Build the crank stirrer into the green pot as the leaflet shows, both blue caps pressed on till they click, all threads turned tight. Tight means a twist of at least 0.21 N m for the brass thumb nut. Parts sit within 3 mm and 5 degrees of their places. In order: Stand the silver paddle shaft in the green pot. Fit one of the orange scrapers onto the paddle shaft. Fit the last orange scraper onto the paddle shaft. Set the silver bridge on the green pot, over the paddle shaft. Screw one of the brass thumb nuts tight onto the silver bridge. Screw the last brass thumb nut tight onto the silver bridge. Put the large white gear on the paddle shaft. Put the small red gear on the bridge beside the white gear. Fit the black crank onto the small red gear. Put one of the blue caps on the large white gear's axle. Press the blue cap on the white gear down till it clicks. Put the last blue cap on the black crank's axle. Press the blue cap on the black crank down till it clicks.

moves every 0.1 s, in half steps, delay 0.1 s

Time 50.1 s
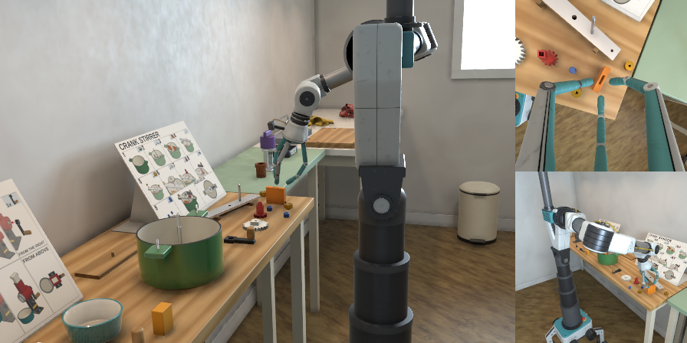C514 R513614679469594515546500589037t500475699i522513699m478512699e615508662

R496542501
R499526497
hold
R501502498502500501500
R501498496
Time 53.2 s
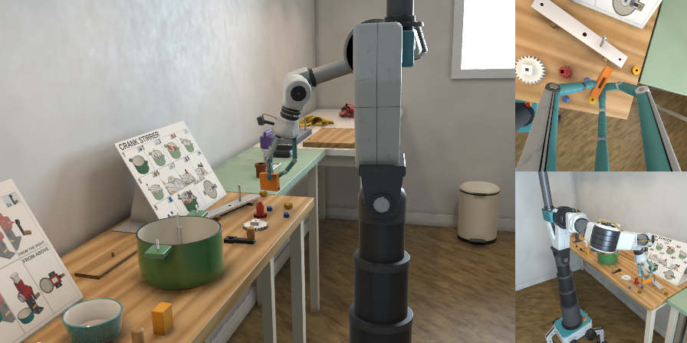C514 R505607667473595518558501582009t500484699i505506697m495506697e608509665

R432462360497546497500
R433462358497546497500
R433462358499546497500
R433462358499546497500e300502506
R433462358498546499500e298498488
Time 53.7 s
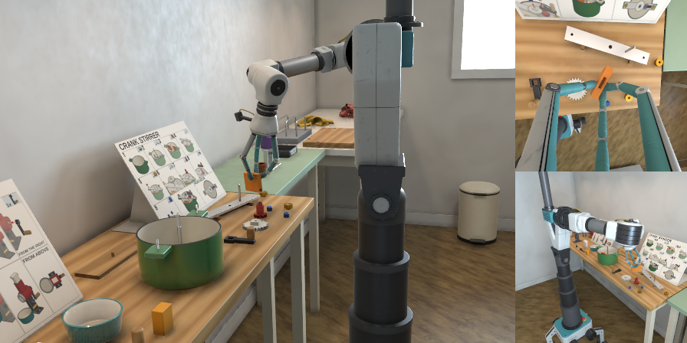C514 R492600641482596522580501561009t500484699i505507697m495507697e576512673

R435462357500546500500
R435462357500546500500
R435462357502546501500
R435462357502546501500
R435464357502546501500
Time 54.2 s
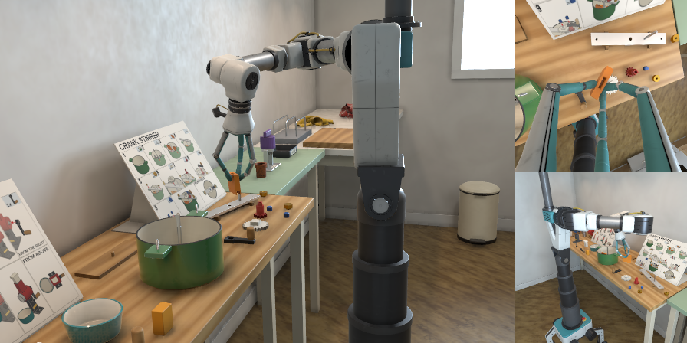C514 R479593614490596526594501533009t500484699i505507697m495507697e534512668

R435464357502546501500e340492390
R435464357504544501500e350470381
R435464357506544502500
R435468357506544502500
R435472357508546503500
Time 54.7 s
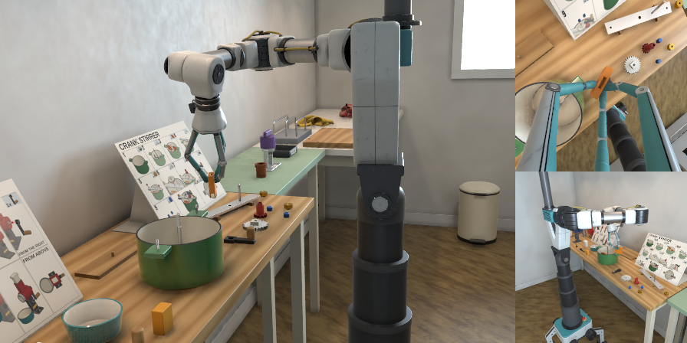C514 R465587587499595530600500503009t500484699i505507697m495507697e500509646

R439500369507542505500
R451546390505534504500
R466588424503524503500e451484407
R482614457
R494610483
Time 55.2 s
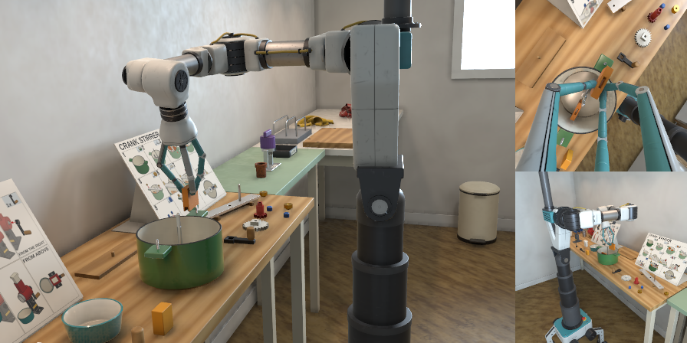C514 R454590563506594534597502477009t500485699i505507697m495507697e482511621

R500592494
R503564499
hold
hold
hold
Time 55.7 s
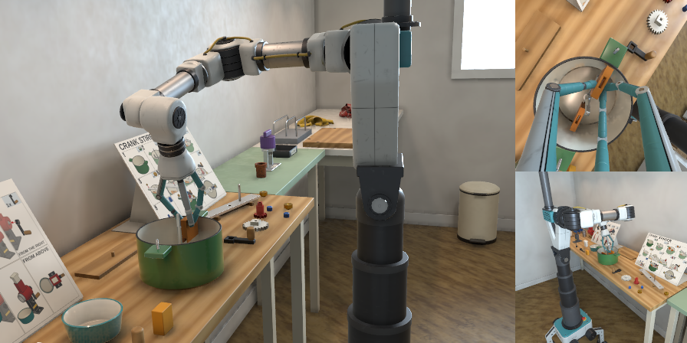C514 R453607562507594534597502474009t500484699i505507697m495507697e480513616

hold
R501498498
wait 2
R501498498502498501500
R499500497506496502500
R499504497508494503500
R499506497508494503500
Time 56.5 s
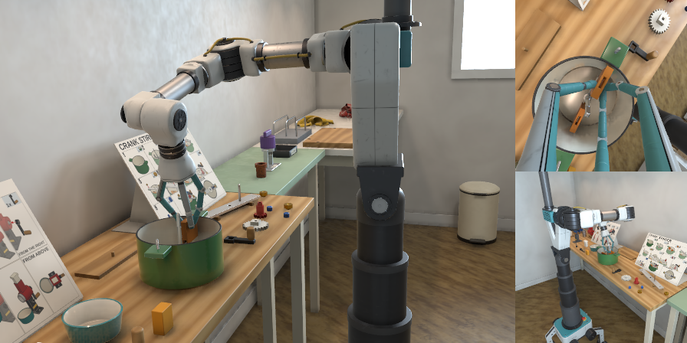C514 R453608562506594534597503475009t500484699i505507697m495507697e480513616

R498510499506494502500
R500512500
R501514498
R503512499
R501512496
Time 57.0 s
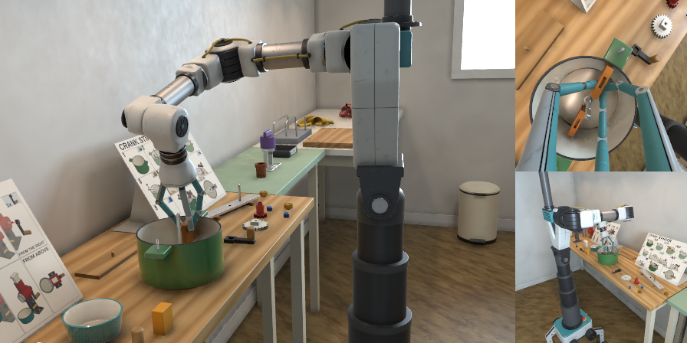C514 R452610562503593538598505478009t500484699i505507697m495507697e479514613

R503512499
R501514496
R503514499
R501512496
R501512498
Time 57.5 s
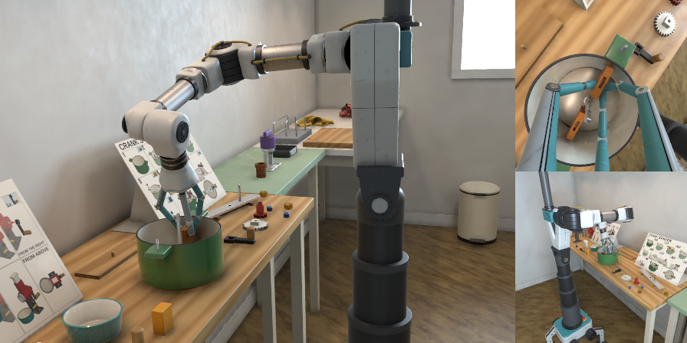C514 R452613562504593538598505479009t500484699i505507697m495507697e479516613

R501512496
R501514498
R503514497
R503512499
R503512497
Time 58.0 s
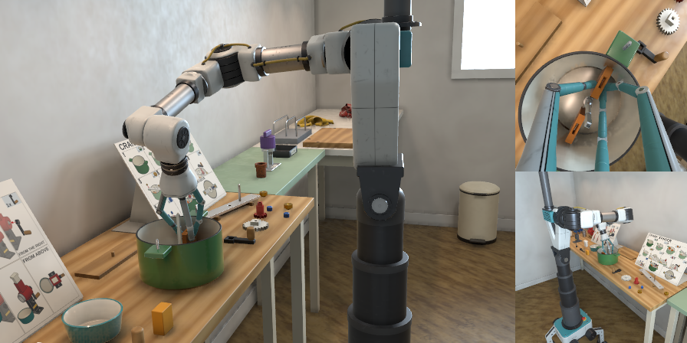C514 R452616562503593538598505479009t500485699i505507697m495507697e479517613

R501512498
R501514498
R501514498
R503514499
R503512497
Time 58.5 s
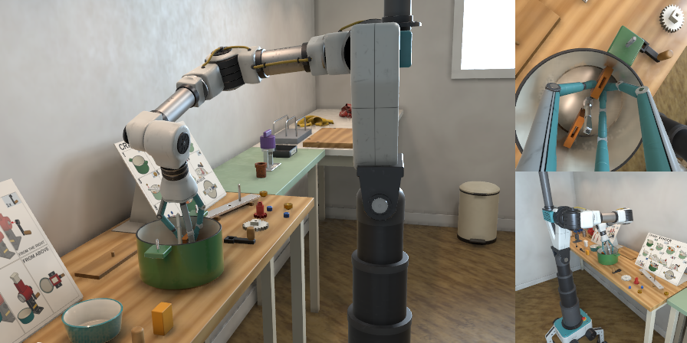C514 R452619562504593538598505479009t500485699i505507697m495507697e479519612

R501512498
R501512498
R501510498
hold
hold
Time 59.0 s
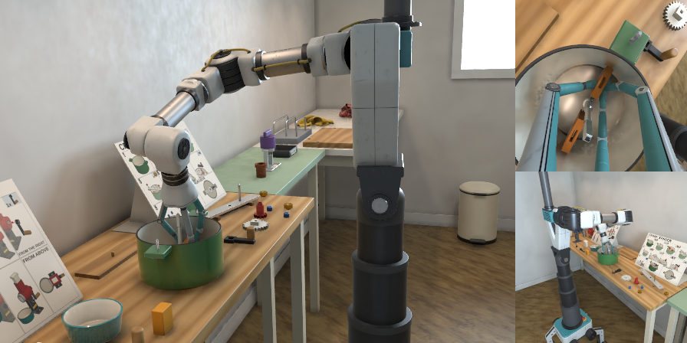C514 R452622562503593538598505479009t500485699i505507697m496507697e479521612

hold
Rt500510497i492493496m508493496
R501498496t500499500i500500501m500500501
R503494497i501500500m499500500
R503486499t500499500i501501500m498501500
R503468499t500499499i501501499
R502444501t500498500i502501500m498501500
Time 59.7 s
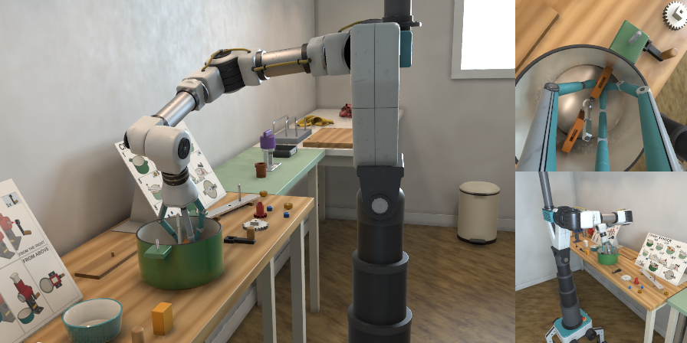C514 R452621562503593538598505479013t500482699i506508698m494508697e479521612

R502410505t500491500i512505501m489504501
R503384514499502502500t500488501i517506502m484506502
R508372537497506501500t500491500m485505501
R515376565495508502500t500498501i508502501m491503501
R522404597490512503500
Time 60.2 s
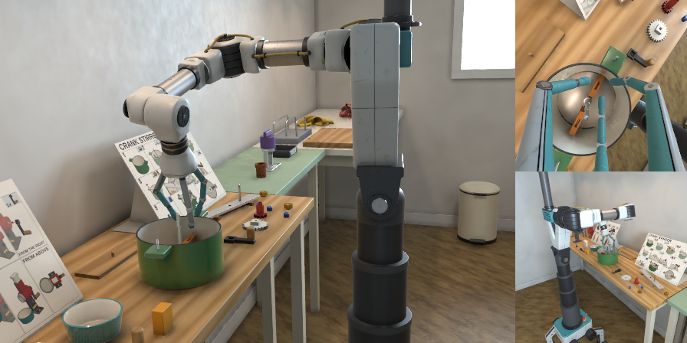C514 R452605564503593537597506478041t500470699i522514699m479514699e480511617

R527436623488514504500t500501500
R530474639487516506500e602482641
R532504646485516505500e613496635
R532524646485518505500
R530538645485518505500
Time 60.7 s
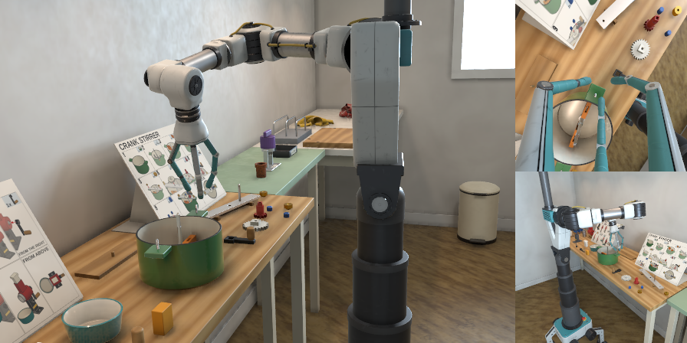C514 R458594590503596528594507467045t500471699i525514700m475515699e497504642

R531540643485518505500
R533544644485518505500
R533544644485516505500
R533544644485516505500e637520569
R532544646486518503500
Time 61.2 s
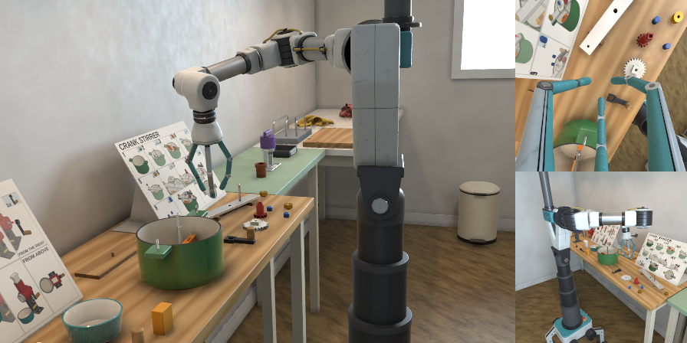C514 R464603618502599517589506456045t500471699i525514700m475515699e523508662

R530544645486518503500
R530544645486518503500
R531544643486518503500
R530540639488516504500
R528536627488516504500
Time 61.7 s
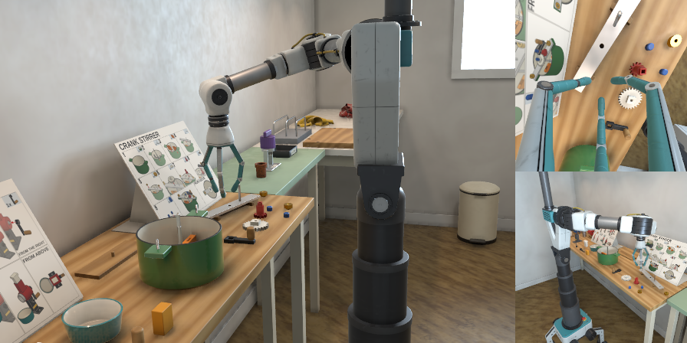C514 R470612646502600506583502445045t500471699i525514700m475515699e546512671

R524530603490512503500
R517522576493510502500
R511512545
hold
hold
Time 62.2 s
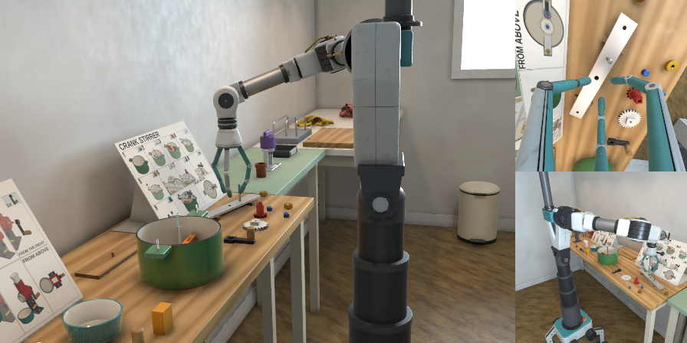C514 R474618663501600500579500439045t500471699i525514700m475515699e557514673

hold
hold
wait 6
R501510496500498500500t500494500i505503500m495502500
R501522498t500489500i510506500m490505500
R499534497499496502500t500487500i512507500m488506500
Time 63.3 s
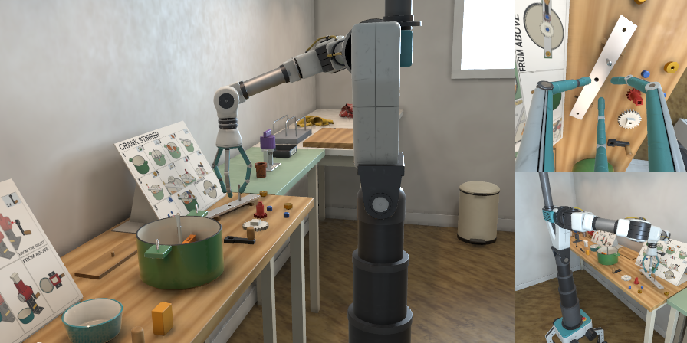C514 R474618664500600500579500439048t500469699i526515700m474515699e557515673

R498538499499496502500
R499540497e488510498
R501540498m499501500e486510497
R501536498e486510497
R503532499e488506498
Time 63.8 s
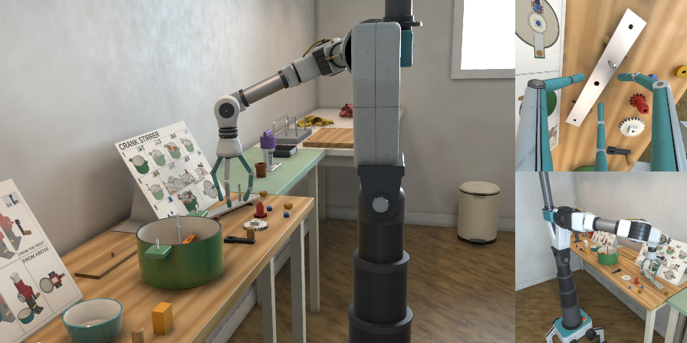C514 R473626664500600500580500440074t500457699i538522700m462521699e555517673

R503522497e488506498
R501510496500500500500e496506499
Re498504499
hold
hold
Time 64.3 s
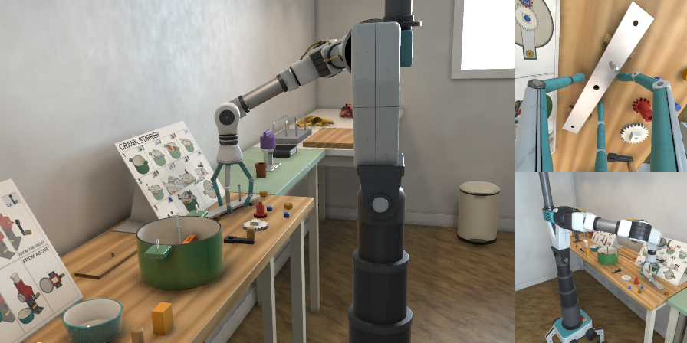C514 R473630664500600500580500440074t500457699i538522700m463521699e553517672

hold
hold
Rt500505500i496497500m504498500
hold
Rt500505500i496497500m504498500
Rt500505500i495498500m504498500
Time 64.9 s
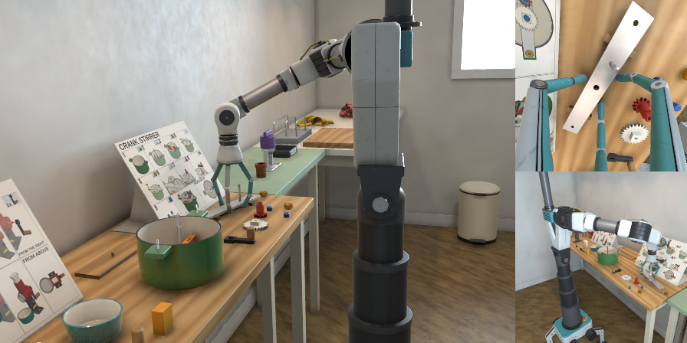C514 R473630664500600500580500440066t500461699i534519700m466520699e553517672

Rt500505500i495498500m504498500
Rt500505500i495498500m504497500
Rt500500501i495497500m504497500
Rt500499500i495497500m504497500
Ri495497500m504498500
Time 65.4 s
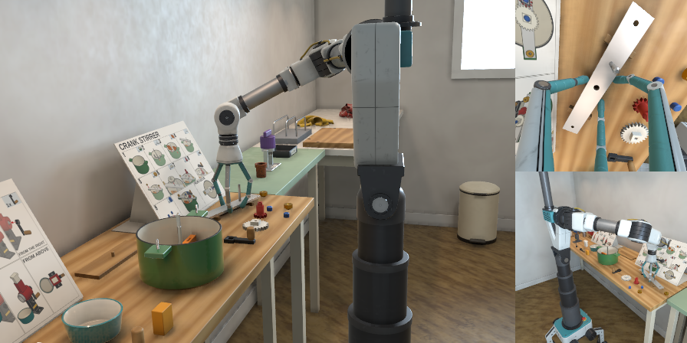C514 R473630664500600500580500440054t500465700i527516700m471517700e553517672

Ri495497500m504498500
Ri495496500m499500500
Ri499498499m501499500
Rt500512497i487491495m514492496
Rt500523494i474484489m528484490
Rt500531491i466478485m533479486
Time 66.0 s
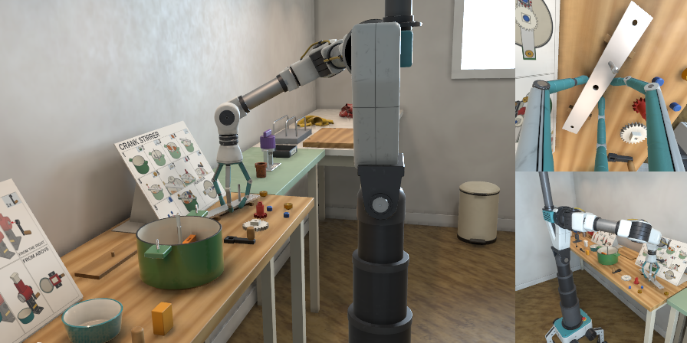C514 R473630664500600500580500440042t500466699i519514698m480514698e553517672

Rt500531491i476478489m522480490
Rt500532491i478479489m521480490
Ri483480490m516481491
R501484496i483479490
R501464496
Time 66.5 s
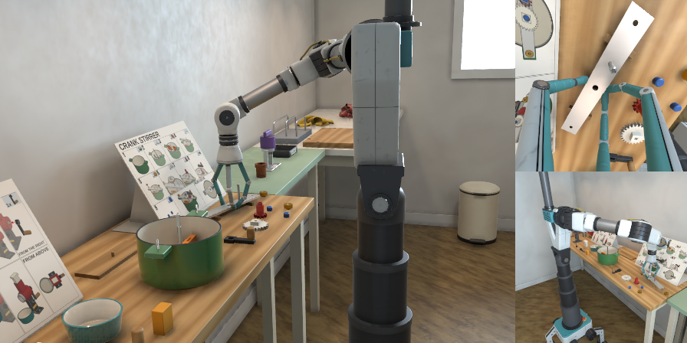C514 R473630664500600500580500440028t500466699i504513695m495512695e553517672

R498436482500498500500
R495410460500496500500i484478490m515480491
R489402426500492500500
R485412396501490503500
R480428374501488503500i485477490m514479491
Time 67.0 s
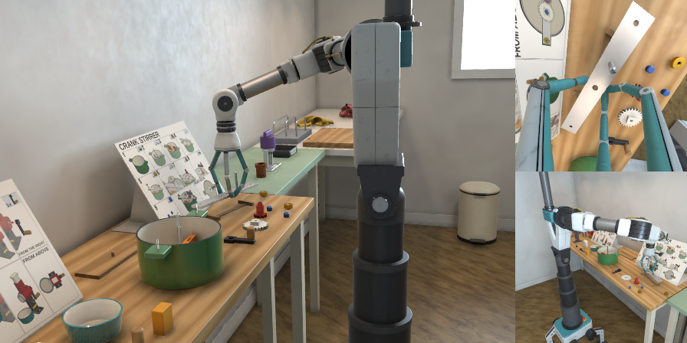C514 R472618657500600500582500442028t500466699i504512695m495512695e555515673

R478440362501486503500e452486491
R477444360502486501500e442482489
R477448358500486500500
R477448358499486502500
R478448356499486502500i486476490m514478491
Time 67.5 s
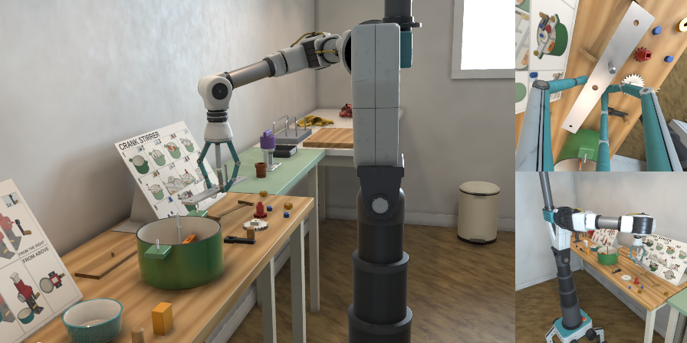C514 R467607631498600501587502450028t500466699i504512695m494512695e545511671

R478448356501486503500
R478450356501486503500
R478450356501486503500e405482457
R478450356499486502500i487476490m513477491e405476450
R478448356499486502500
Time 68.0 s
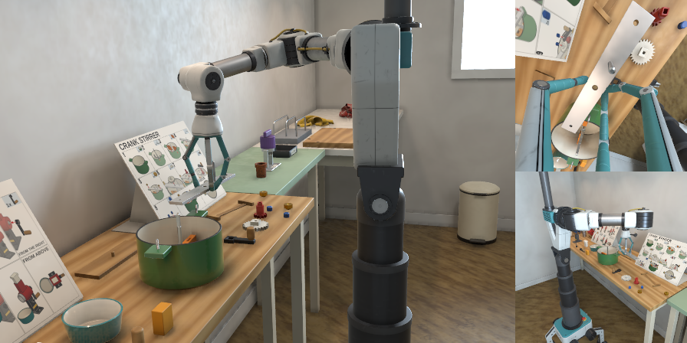C514 R461597604497600501591503459027t500466699i504512695m494512695e527509665

R477450358499486502500
R477448358501486503500
R477448358501486503500
R478450356501486503500i488475491m512477492e406472413
R478452356501486503500
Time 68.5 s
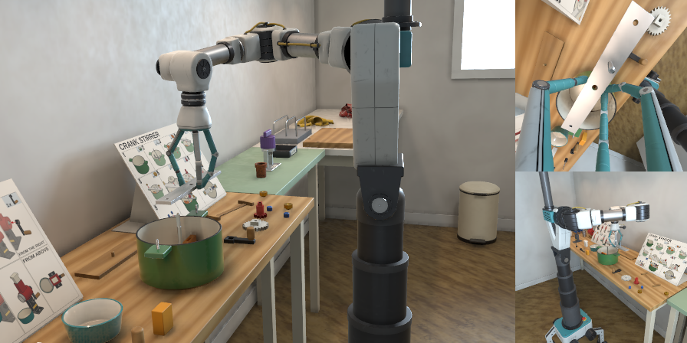C514 R456588576496600501594505468027t500465699i505512695m494511695e507504651

R481474365501486503500
R484506381499488502500
R488536410499490502500
R493548444
R497540473i489476491m511478491
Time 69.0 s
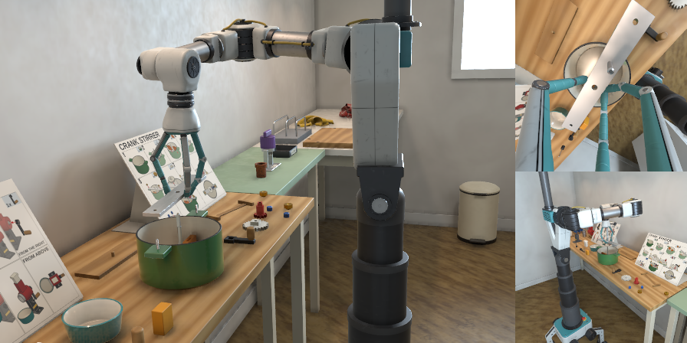C514 R452587553495600502597506476027t500465699i505511695m494511695e490502634

R502526490
hold
Rm510477492
hold
hold
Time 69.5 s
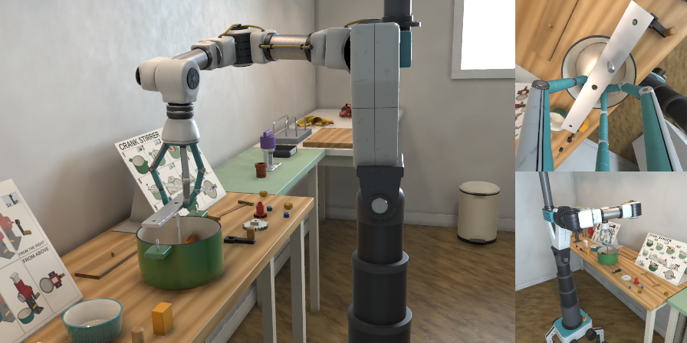C514 R451592551494600501597506476027t500464699i505511695m494511695e488505631

hold
Ri490475491m509478492
hold
hold
R504506499497498501500
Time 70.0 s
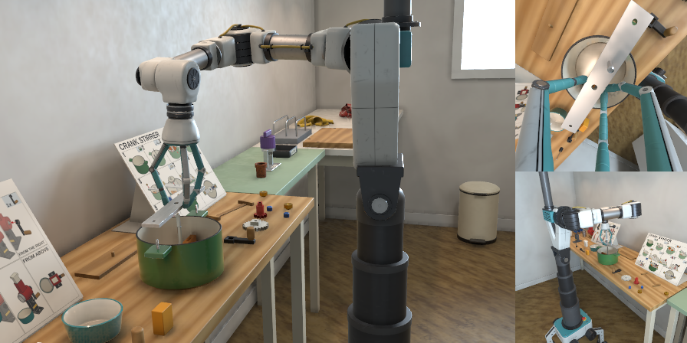C514 R451592551494600501597506476027t500464699i505510695m494510695e488505631

R506514500493498502500
R506514500
Ri491475492m508477493
hold
hold
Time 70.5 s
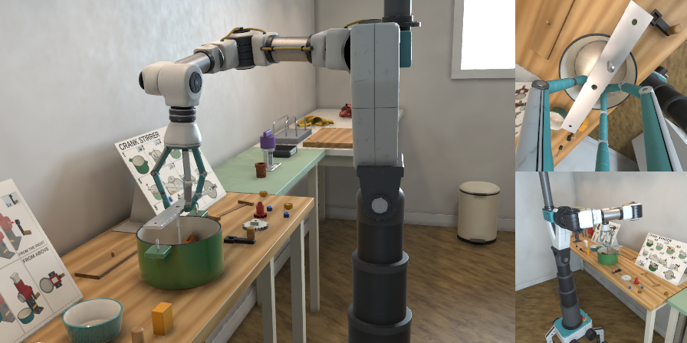C514 R452594551494600498597506477027t500464699i505510695m494510695e490507633

hold
hold
hold
hold
Rt500535490i492475493m508478493
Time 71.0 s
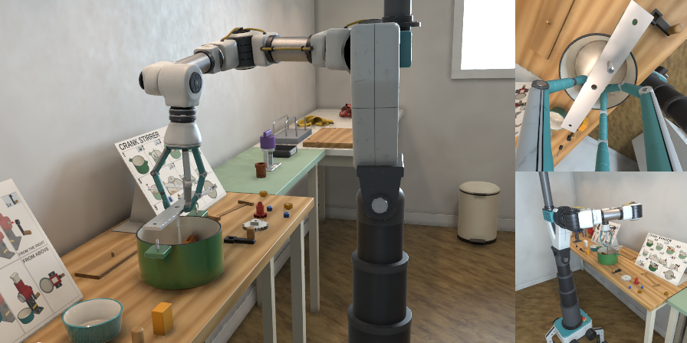C514 R452595551494600498597506477027t500464699i505510695m494510695e490507633

R503502499499498502500
R503506499
R503512499499498504500
R503512499
R503512497i493475492m507477493
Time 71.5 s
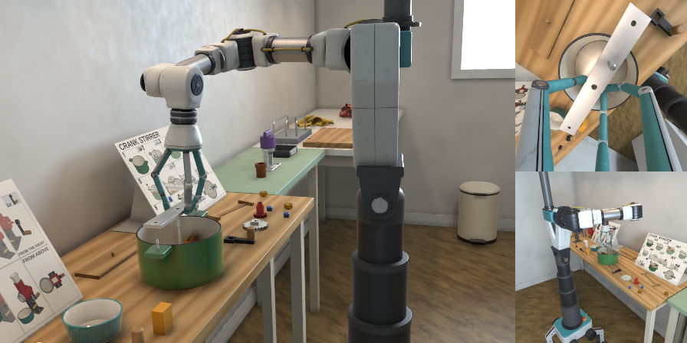C514 R452596551493600497597507478027t500464699i505510696m494510695e490508634

R503512499
R501512498500500500500
R501512498
R501512496
R501510496
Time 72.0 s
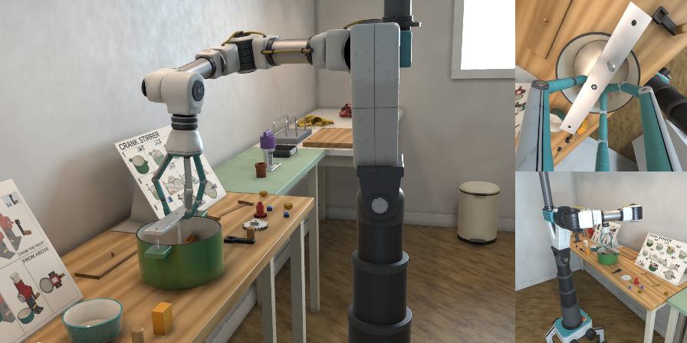C514 R452599551492600497597507478027t500464699i505510696m494510695e490510634

R501510496
R501510496i494474492m506477493
R503512497
R503512497
R503512499
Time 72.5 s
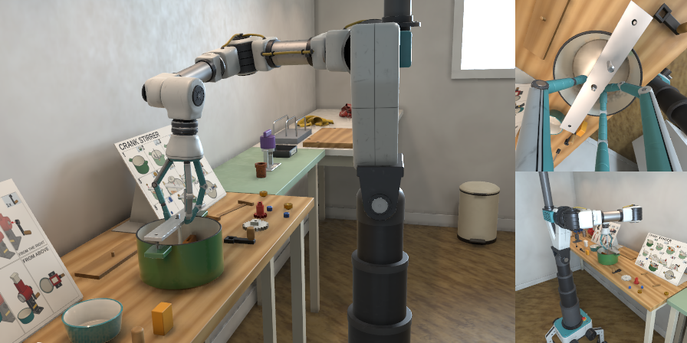C514 R452602551492600497597507478027t500463699i505509696m493509695e490511634

R503512499
R501512498
R501512496
R502510494
R502510494
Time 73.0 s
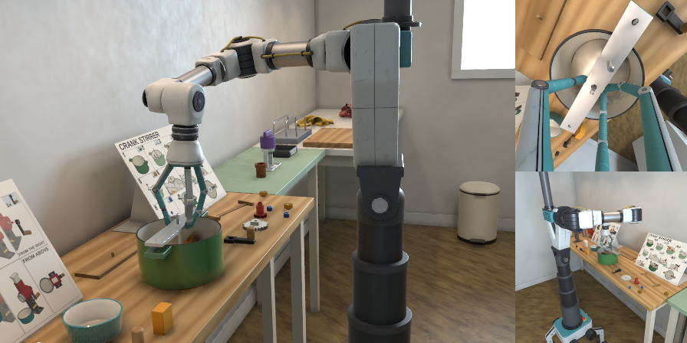C514 R452605551492600497597507478027t500463699i505509696m493509695e490513633

R501508496
R501506496i494475492m505477493
hold
hold
hold
Rt500520496i495489497m505491497
